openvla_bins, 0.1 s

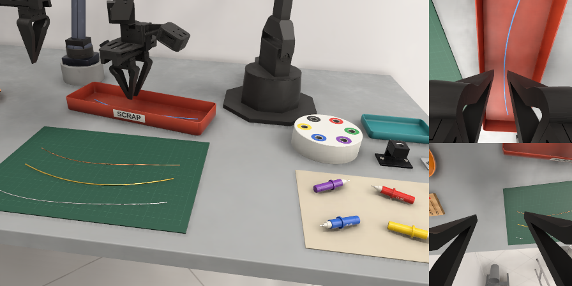R -331 -146 570, -6 87 49, 98 13 -12, 66. L -162 -102 697, -5 86 50, 31 -46 83, 18. Camera 326, 4 -86 -51

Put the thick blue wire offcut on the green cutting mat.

128 128 128 128 128 128 255 129 132 131 129 126 127 71
